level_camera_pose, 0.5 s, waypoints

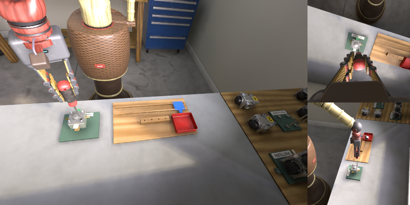R -219 345 297, 1 100 3, 87 -2 49, 31. Camera 601, 10 77 63, 99 -13 0
R445586324501600503587498549031

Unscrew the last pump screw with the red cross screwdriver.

R445587324498600502522499598022
